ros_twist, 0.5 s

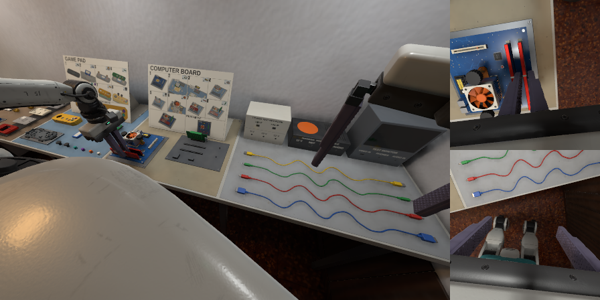R 370 -46 295, 0 0 -100, 0 -100 0, 128. L 211 643 36, 0 -1 -100, -93 -37 0, 13. Head 38 46. Camera 133 49 497, 54 42 -73, 61 -79 0

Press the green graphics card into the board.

right_twist: {linear: {x: 0.000, y: 0.000, z: 0.000}, angular: {x: 0.00, y: 0.00, z: 0.00}}
right_gripper: {position: 0.128}
left_twist: {linear: {x: 0.045, y: -0.030, z: 0.097}, angular: {x: 0.01, y: 0.01, z: 0.00}}
left_gripper: {position: 0.017}
head: {pan: 0.00, tilt: 0.00}
